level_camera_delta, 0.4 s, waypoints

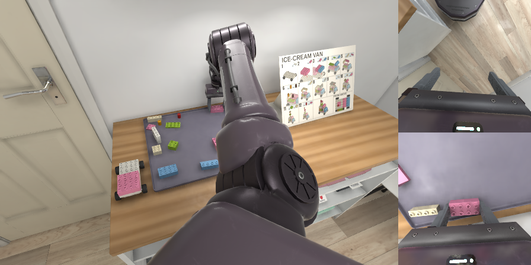R 87 522 729, 0 100 0, -99 0 -14, 62. L -442 405 39, 0 100 0, -45 0 -89, 110. Base. Head -63 43. Camera 544, 0 69 73, 100 0 0

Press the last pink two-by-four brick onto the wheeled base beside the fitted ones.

R486474483500520500490 L500500500500500500500 B500500500
